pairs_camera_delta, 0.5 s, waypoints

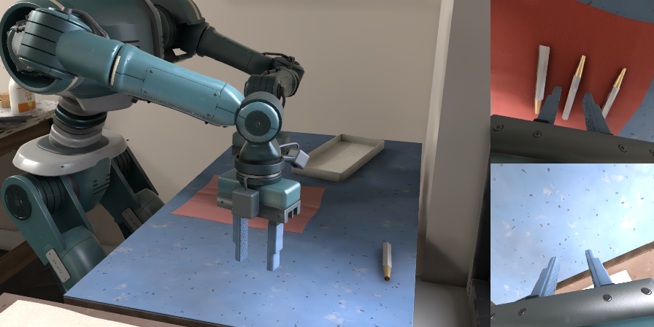R 17 135 859, -1 95 31, 85 18 -50, 43. L 30 53 1239, -3 95 30, 95 12 -29, 36. Base. Camera 475, 1 -95 -32

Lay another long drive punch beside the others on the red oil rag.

R: position x=+0 y=+0 z=+0 | L: position x=+6 y=-73 z=+88 rotation rx=-0.2 ry=+7.1 rz=+2.2 grip=+1 | base forward=+0 left=+0 turn_left=+0.0
